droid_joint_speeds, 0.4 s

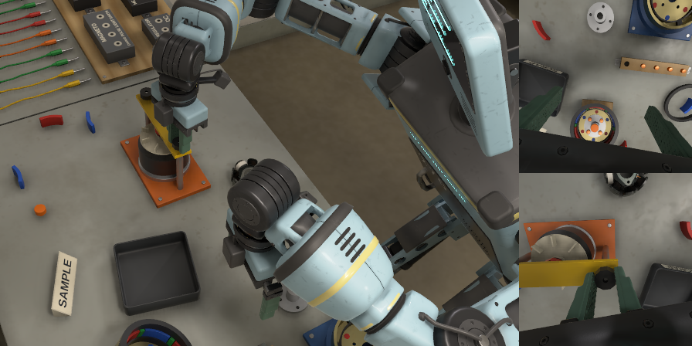R joints 139 48 -96 93 101 -95 28, 556 -285 156, 1 0 -100, -29 96 -1, 25. L joints 132 16 -75 76 -85 108 -118, 564 72 218, 0 0 -100, 0 100 0, 110. Torso joints 313. Base. Camera 810 479 1029, -32 -56 -76, -91 40 9

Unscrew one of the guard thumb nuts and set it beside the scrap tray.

[-0.08, 0.01, 0.13, 0.01, -0.06, -0.06, -2.14, 1.00, 0.01, 0.00, 0.00, 0.00, 0.00, 0.01, 0.00, 0.00, -0.004, 0.000, 0.000, 0.000]
